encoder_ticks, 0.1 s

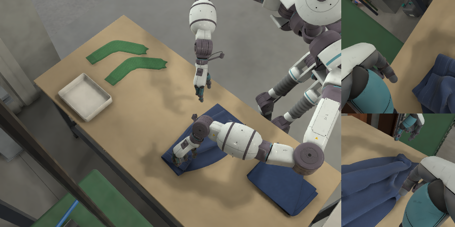R joints 118 57 -108 124 73 -34 36, 597 -67 146, -13 24 -96, 75 66 6, 55, tips 22 5 153, 22 107 154, 8 54 93. L joints 106 44 -87 93 49 -76 54, 843 243 131, -9 21 -97, -99 -7 8, 46, tips 21 -14 153, 22 -106 155, 8 -54 93. Torso joints 454. Base. Camera 1100 779 1677, -16 -46 -88, -93 37 -2
3391,2696,823,3455,2879,1667,2460,55,22,5,153,22,107,154,8,54,93,3253,2548,1056,3106,2608,1178,2659,46,21,-14,153,22,-106,155,8,-54,93,454,0,0,2048

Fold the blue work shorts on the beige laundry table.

3370,2681,825,3470,2806,1681,2570,47,22,12,153,22,101,154,8,54,93,3263,2508,1031,3082,2587,1133,2698,42,21,-17,153,22,-101,155,8,-54,93,453,0,0,2048
